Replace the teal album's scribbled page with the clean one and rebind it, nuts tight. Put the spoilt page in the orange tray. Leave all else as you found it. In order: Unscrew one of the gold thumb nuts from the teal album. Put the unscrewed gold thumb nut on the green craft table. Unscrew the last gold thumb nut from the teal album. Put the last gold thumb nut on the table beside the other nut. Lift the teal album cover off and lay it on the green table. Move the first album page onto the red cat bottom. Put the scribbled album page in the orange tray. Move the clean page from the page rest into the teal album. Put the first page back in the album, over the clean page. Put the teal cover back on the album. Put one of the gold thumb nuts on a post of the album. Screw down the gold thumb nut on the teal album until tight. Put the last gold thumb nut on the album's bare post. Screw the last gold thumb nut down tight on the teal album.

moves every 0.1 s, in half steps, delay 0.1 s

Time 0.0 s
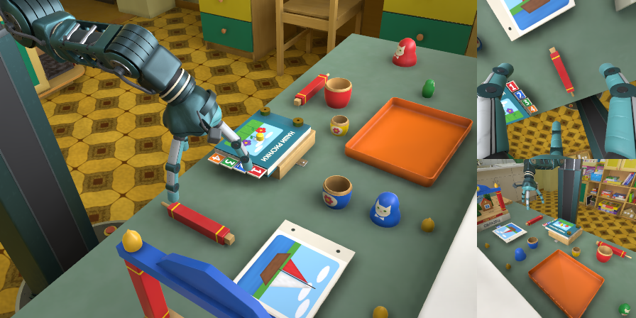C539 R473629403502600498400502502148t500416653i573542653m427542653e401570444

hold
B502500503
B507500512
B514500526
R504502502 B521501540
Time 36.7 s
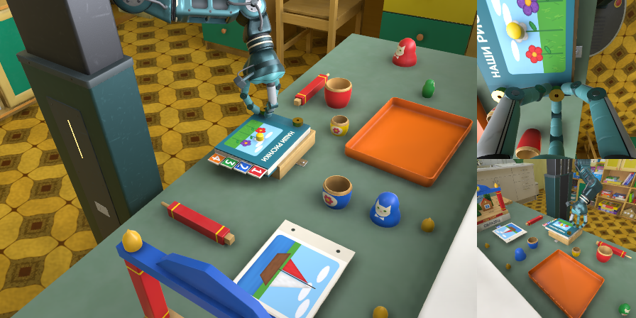C539 R505651484499600500445500583019t500483651i516509651m484509651e434573488

R497498501501402498500
R497500501501416498500
R498500499501430498500t500511495i487492493m514492493
R498498499501454498500t500503498i496498498m504498498
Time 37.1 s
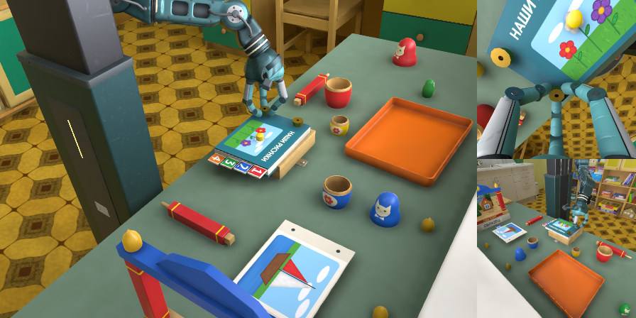C539 R505651484500600500409500540019t500482651i516509651m484509651e427572488

R498498499500484500500t500499500i501500500m499500500
R497500501502524501500t500499500i501501500m499501500
R499500502502558501500t500499500i502501500m499501500
R500500500500576500500t500498500i502501500m498501500
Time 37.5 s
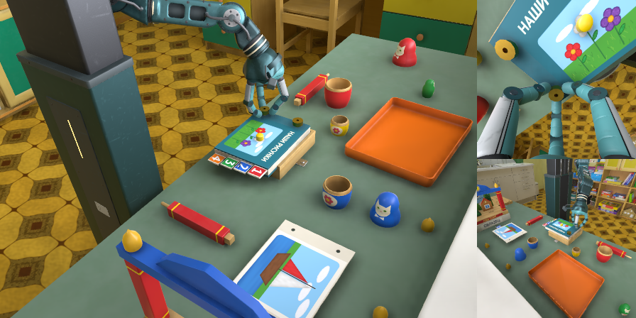C539 R505651484500600500411499545024t500479652i517510652m482510652e427572488

R500500500498592499500t500496500i504503500m496502500
R500500500500608500500t500494500i504503500m496502500
R502500501500618500500
R504500502499620502500i502501501m498501501
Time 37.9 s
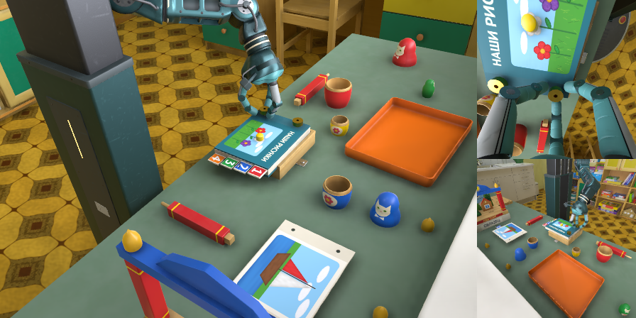C539 R505651484500600500463500593034t500474652i522512652m478512652e436573488

R504500502499618502500i501501501
R502500501499618502500t500502500i499499500m502499500
R499500502502618501500t500508501i496498500m505497500
R499498502502610501500t500509501i496497500
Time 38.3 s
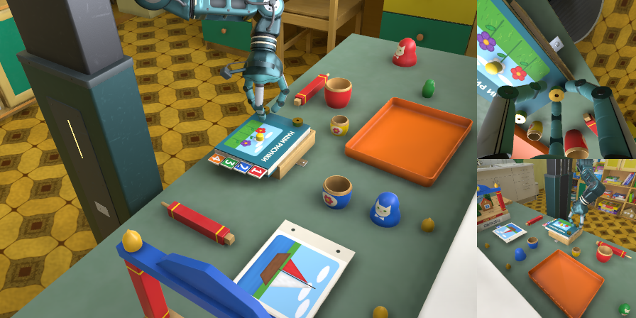C539 R505651484501600500545500589032t500476652i521512652m479512652e450572490

R500498500499574502500t500504500i496498500m504498500
R501500498499528502500t500501500i496498500m504498500
R500500500502464501500t500505498i496498498m505497498
R500500500502414501500t500511496i490494495m511494495
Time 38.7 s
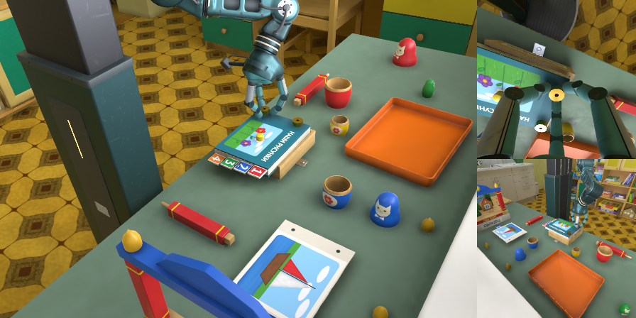C539 R505651484500600500564500577023t500480653i518510653m483510653e454572490

R499500502500386500500t500514494i486492492m515492492
R499500502500382500500t500514493i484491491m516491490
R499500502501380498500t500516492i483490490m518490489
R498500499501380498500t500517491i481489489m520489488
